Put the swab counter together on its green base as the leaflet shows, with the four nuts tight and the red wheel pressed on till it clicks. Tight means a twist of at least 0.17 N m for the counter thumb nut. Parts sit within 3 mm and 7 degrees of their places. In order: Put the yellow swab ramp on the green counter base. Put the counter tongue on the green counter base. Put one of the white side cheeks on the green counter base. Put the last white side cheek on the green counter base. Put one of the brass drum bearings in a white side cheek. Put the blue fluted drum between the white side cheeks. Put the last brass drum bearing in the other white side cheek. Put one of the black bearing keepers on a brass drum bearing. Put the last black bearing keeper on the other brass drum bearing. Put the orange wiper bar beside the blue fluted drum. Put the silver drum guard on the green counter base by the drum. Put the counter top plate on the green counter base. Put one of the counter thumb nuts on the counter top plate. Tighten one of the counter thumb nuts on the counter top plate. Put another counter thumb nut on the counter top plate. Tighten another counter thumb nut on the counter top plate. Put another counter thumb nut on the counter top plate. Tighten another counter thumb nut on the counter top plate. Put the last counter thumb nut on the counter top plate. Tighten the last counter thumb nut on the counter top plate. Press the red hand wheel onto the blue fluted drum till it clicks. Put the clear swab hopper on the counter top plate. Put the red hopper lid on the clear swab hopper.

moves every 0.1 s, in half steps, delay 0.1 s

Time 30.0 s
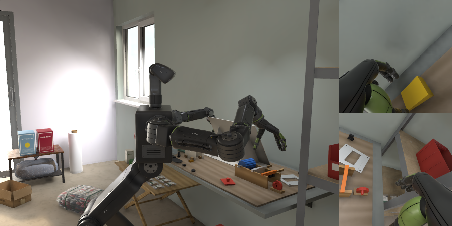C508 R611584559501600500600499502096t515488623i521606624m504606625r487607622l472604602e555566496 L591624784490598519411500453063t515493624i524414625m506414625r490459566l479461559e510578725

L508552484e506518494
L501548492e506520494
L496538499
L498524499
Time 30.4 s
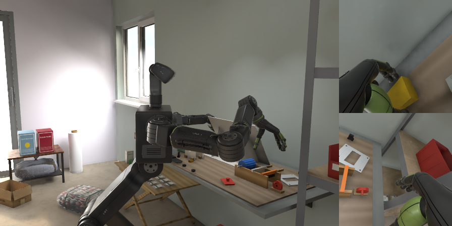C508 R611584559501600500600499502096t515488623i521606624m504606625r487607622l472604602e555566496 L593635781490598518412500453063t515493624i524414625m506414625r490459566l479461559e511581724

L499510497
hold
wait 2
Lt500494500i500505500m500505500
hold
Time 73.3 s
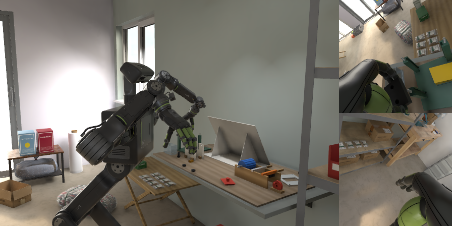C508 R510567495500600500584500446096t515488623i521606624m504606625r487607622l472604602e445557458 L532600736501600495580496440050t515485624i523420625m507421625r490458557l478458551e490512702

L534490523503564499500
L537492520503564499500
L537492520502564501500e486500503
L540494519500564500500e485504505
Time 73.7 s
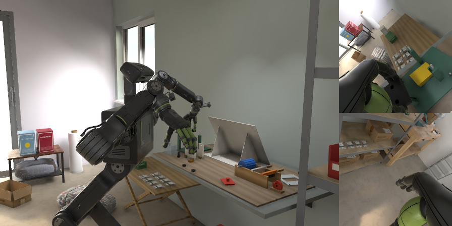C508 R510567494500600500584500446096t515488623i521606624m504606625r487607622l472604602e445557458 L539599742498600495543496410050t515485624i523420625m507421625r490458557l478458551e487512703

L542492519501564498500
L544492520501564498500
L544492520503564499500
L541492517503564499500
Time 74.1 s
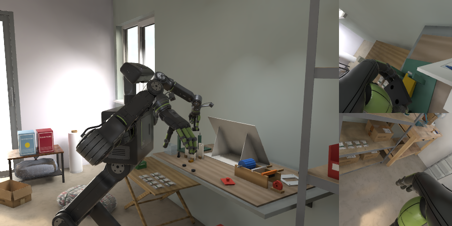C508 R510567495500600500584500446096t515488623i521606624m504606625r487607622l472604602e445557458 L548598746495600496497496400050t515485624i523420625m507421625r490458557l478458551e483514705

L536494513503564499500
L533492514503564497500
L533492514503564497500
L535492515503564499500
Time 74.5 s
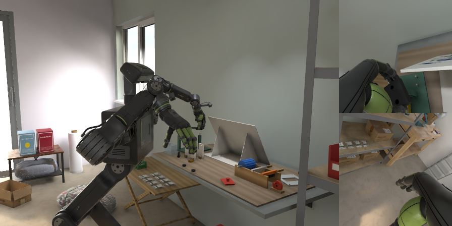C508 R510567495500600500584500446096t515488623i521606624m504606625r487607622l472604602e445557458 L556597750494600499451496413050t515485624i523420625m507421625r490458557l478458551e478519710

L537492515503564499500
L536492517503564499500
L534492517504562499500
L528494512504548499500
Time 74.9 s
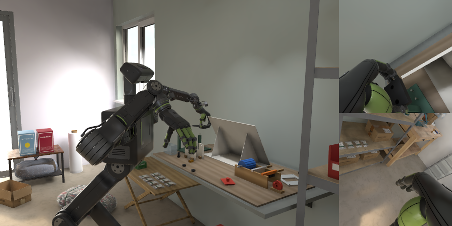C508 R510567495500600500584500446096t515488623i521606624m504606625r487607622l472604602e445557458 L564596754494600502417496444050t515485624i523420625m507421625r490458557l478458551e475530716

L515496505503528499500e502548518
L508494501502514501500e495562519
L504494499502506501500e497548514
Le500524506
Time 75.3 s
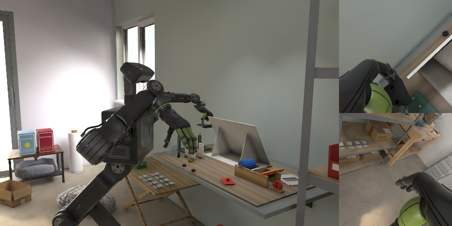C508 R510567495500600500584500446096t515488623i521606624m504606625r487607622l472604602e445557458 L567596755494600504408496462050t515485624i523420625m507421625r490458557l478458551e476542721

hold
L499496496500500500500
L499498497
L498512506500498500500
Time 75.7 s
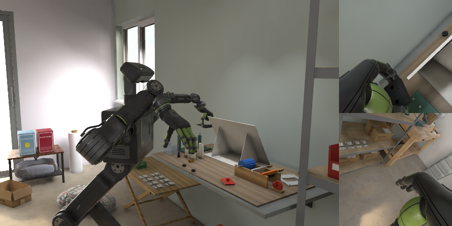C508 R510567495500600500584500446096t515488623i521606624m504606625r487607622l472604602e445557458 L567596755494600504408496462050t515485624i523420625m507421625r490458557l478458551e476545722

L497528514
L499538515499496502500
L498542510
L499546504502498501500
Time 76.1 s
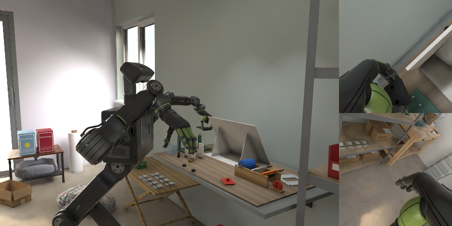C508 R510567495500600500584500446096t515488623i521606624m504606625r487607622l472604602e445557458 L566602758493600503409495460050t515485624i523420625m507421625r490458557l478458551e476546722

L500546500
L502548494
L505548491
L506546494500492500500
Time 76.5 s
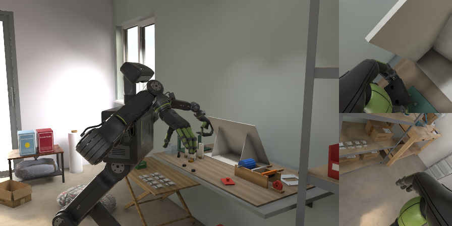C508 R510567495500600500584500446096t515488623i521606624m504606625r487607622l472604602e445557458 L566613758493600504409495460050t515485624i523420625m507421625r490458557l478458551e478548722

L507546498500484500500
L503542503500480500500
L499538504500478500500
L496530505500478500500
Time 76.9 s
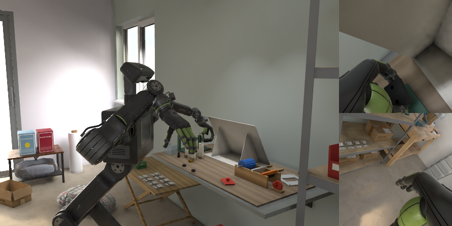C508 R510567495500600500584500446096t515488623i521606624m504606625r487607622l472604602e445557458 L567623759493600503414495449050t515485624i523420625m507421625r490458557l478458551e481550722

L496524505500482500500
L495516509500484500500
L494510511500486500500
L495504507
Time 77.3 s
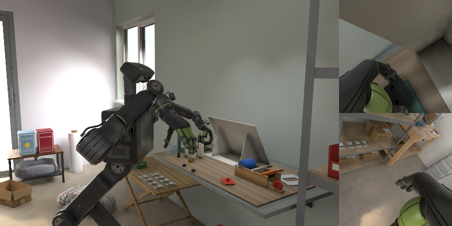C508 R510567495500600500584500446096t515488623i521606624m504606625r487607622l472604602e445557458 L566628761493600502422496438050t515485624i523420625m507421625r490458557l478458551e483552722

L497500501501496503500
hold
L499496497500500500500
hold
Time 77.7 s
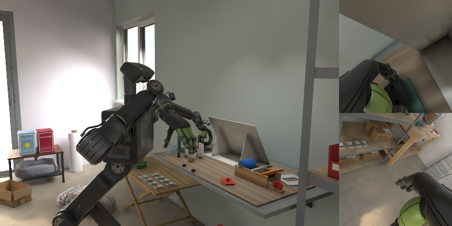C508 R510567495500600500584500446096t515488623i521606624m504606625r487607622l472604602e445557458 L566629761492600502424495436050t515485624i523420625m507421625r490458557l478458551e484552722

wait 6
L501498498
L500502500501500503500
L500508500501500504500
L500510500
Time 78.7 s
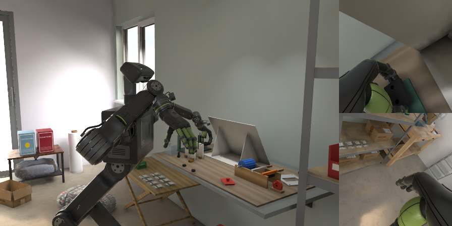C508 R510567495500600500584500446096t515488623i521606624m504606625r487607622l472604602e445557458 L566629761491600502423495436050t515485624i523420625m507421625r490458557l478458551e484552722

L500508500
L500508500
L501512498
L500498500
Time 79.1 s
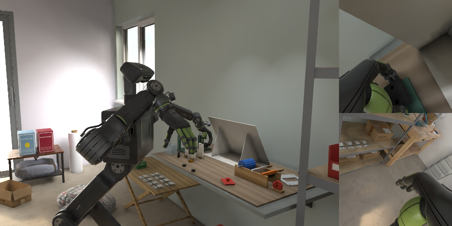C508 R510567494500600500584500446096t515488623i521606624m504606625r487607622l472604602e445557458 L566631762491600502423494436050t515485624i523421625m506421625r490458557l478458551e485554722

hold
hold
hold
L499498497
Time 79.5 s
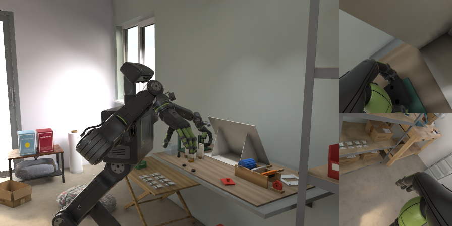C508 R510567495500600500584500446096t515488623i521606624m504606625r487607622l472604602e445557458 L566631762490599502423494436050t515485624i523420625m506421625r490458557l478458551e485554722

hold
hold
Lt503458486i499519496r499499499
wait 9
L501500498501500503500
L500502500501500504500
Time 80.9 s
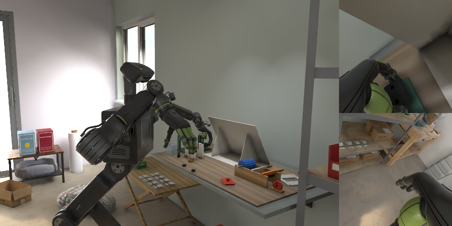C508 R510567495500600500584500446096t515488623i521606624m504606625r487607622l472604602e445557458 L566631762490599502423494436050t515485624i524420625m507421625r489457556l478458551e485553722

hold
L498502499
hold
hold
hold
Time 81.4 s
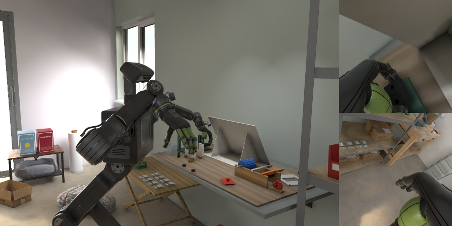C508 R510567494500600500584500446096t515488623i521606624m504606625r487607622l472604602e445557458 L566631762489599503424493436050t515485624i524420625m507421625r489457556l478458551e485554722

L499504497
hold
L500500500
hold
hold
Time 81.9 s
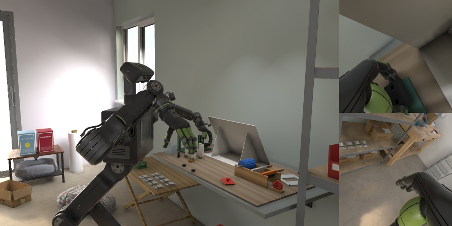C508 R510567494500600500584500446096t515488623i521606624m504606625r487607622l472604602e445557458 L566631762489599503424493436050t515485624i524421625m507421625r489457556l478458551e485554722

L501498498
L501498496
hold
L497496497
L497496497
L501498498
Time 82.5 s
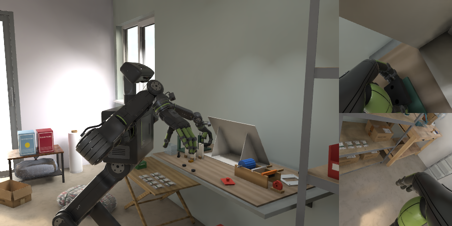C508 R510567495500600500584500446096t515488623i521606624m504606625r487607622l472604602e445557458 L566631762488599502424493436050t515485624i524420625m507421625r489457556l478458551e485554722

L503500497
L501502498
L501504498
L499504497
L498502499
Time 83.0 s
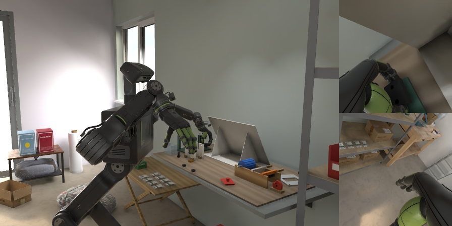C508 R509567495500600500584500446096t515488623i521606624m504606625r487607622l472604602e445557458 L566631762489599503424493436050t515485624i524421625m507421625r489457556l478458551e485554722

L497500501
L497500503
hold
L497498503
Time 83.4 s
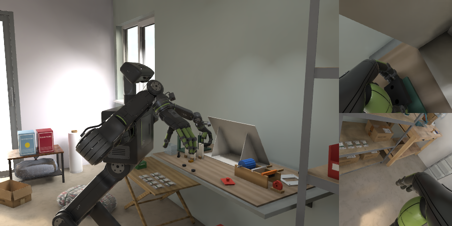C508 R510567495500600500584500446096t515488623i521606624m504606625r487607622l472604602e445557458 L566631762489599502423493436050t515485624i524421625m507421625r489457556l478458551e485554722

L499498504
L501498504
L501494503
L501496503
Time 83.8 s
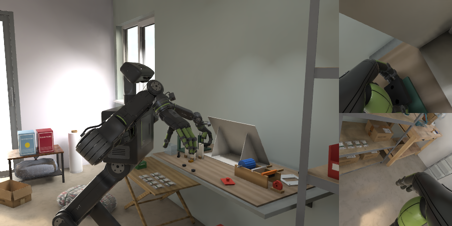C508 R510567494500600500584500446096t515488623i521606624m504606625r487607622l472604602e445557458 L566631762488599502424493436050t516485624i524420625m507421625r489457556l478458551e485554722

L500500500
L499502497500500500500
L498504495
hold
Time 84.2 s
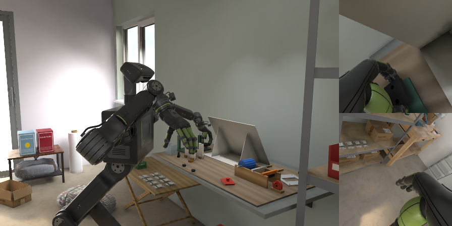C508 R510567495500600500584500446096t515488623i521606624m504606625r487607622l472604602e445557458 L566631763488599502424493436050t516485624i524420625m507421625r489457556l478458551e486554722

L499506497
L501504496
L503502492
hold
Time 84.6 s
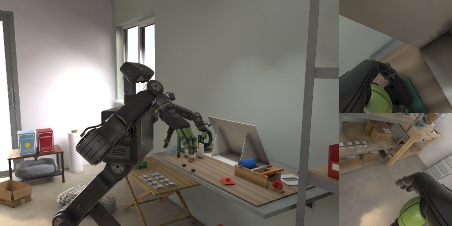C508 R510567494500600500584500446096t515488623i521606624m504606625r487607622l472604602e445557458 L566631763488599503424493435050t515485624i524420625m507421625r489457556l478458551e486554722

L503500492
L503498491
hold
hold
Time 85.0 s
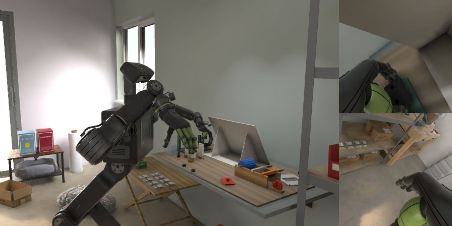C508 R510567495500600500584500446096t515488623i521606624m504606625r487607622l472604602e445557458 L566631761488599502424493436050t515485624i524420625m507421625r489457556l478458551e486554722

L499496497
L499498497
L500500500
L500502500
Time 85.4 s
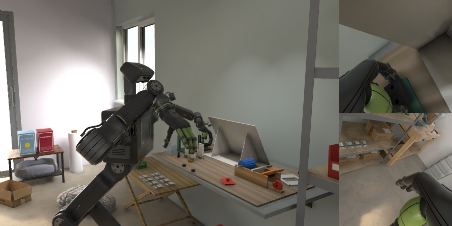C508 R510567495500600500584500446096t515488623i521606624m504606625r487607622l472604602e445557458 L566631761488599502424492436050t515485624i524420625m507421625r489457556l478458551e486554722

L501502498
L501504498
hold
L500500500
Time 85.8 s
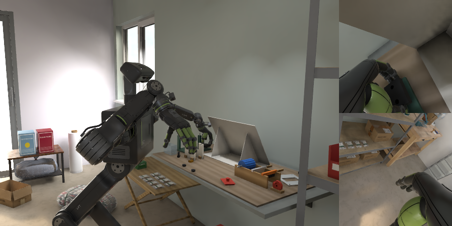C508 R510567495500600500584500446096t515488623i521606624m504606625r487607622l472604602e445557458 L566632761488599502424492436050t515485624i524420625m507421625r489457556l478458551e486555722

L500502500499500502500
L501504498
L501504498497500503500
L500502500
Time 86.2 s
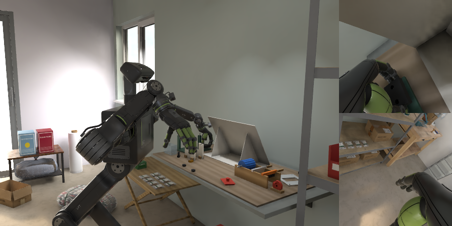C508 R510567495500600500584500446096t515488623i521606624m504606625r487607622l472604602e445557458 L566633761487599502424491436050t515485624i524420625m507421625r489457556l478458551e486555722

L500502500497500501500
L499502497497500501500
L501502498497500503500
L501504498
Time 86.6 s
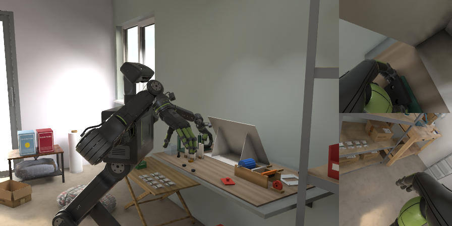C508 R510567495500600500584500446096t515488623i521606624m504606625r487607622l472604602e445557458 L566634761486599499424488436050t515485624i524420625m507421625r489457556l478458551e487556722

L501504498499500502500
L498502499499500502500
L499502497
L499504497497500501500
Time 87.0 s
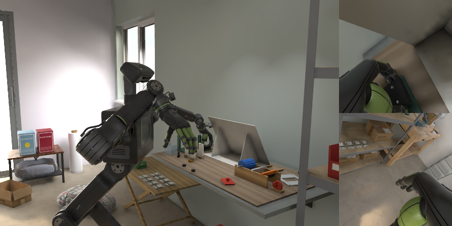C508 R510567495500600500584500446096t515488623i521606624m504606625r487607622l472604602e445557458 L566635761485599498424487436050t515485624i524420625m507421625r489457556l478458551e488558722

hold
L499506497
L499506497500502500500
hold
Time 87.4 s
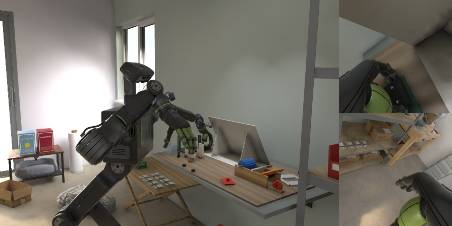C508 R509567494500600500584500446096t515488623i521606624m504606625r487607622l472604602e445557458 L566635761485599497424487436050t515485624i524421625m507421625r489457556l478458551e488558722

L499506497501500498500
L499504497501500496500
L499504497
L499504497503498499500
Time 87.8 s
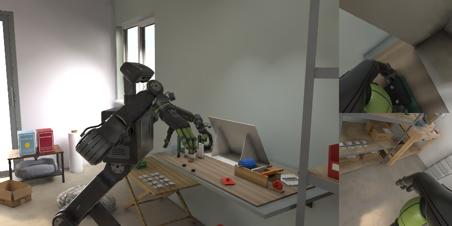C508 R509567494500600500584500446096t515488623i521606624m504606625r487607622l472604602e445557458 L566635761488599498424490436050t515485624i524421625m507421625r489457556l478458551e487557722

hold
L499504497500500500500
L499506497
L499506497500500500500
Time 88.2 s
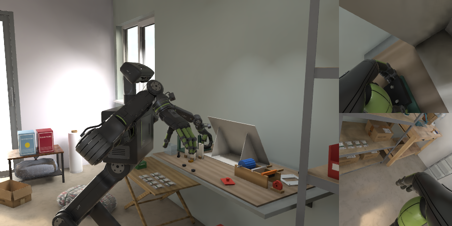C508 R509567494500600500584500446096t515488623i521606624m504606625r487607622l472604602e445557458 L566636761489599499424491436050t515485624i524421625m507421625r489457556l478458551e487556722

hold
L499506497502500501500
L502498501500500500500
hold
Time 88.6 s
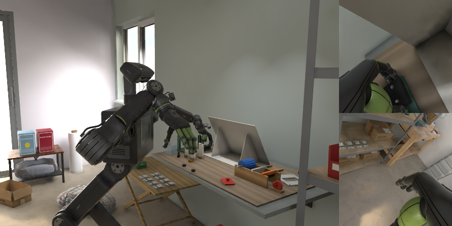C508 R509567494500600500584500446096t515488623i521606624m504606625r487607622l472604602e445557458 L566636761490599501424493436050t515485624i524420625m507421625r489457556l478458551e487556722

hold
hold
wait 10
Lt505458486i497520496
L499498497
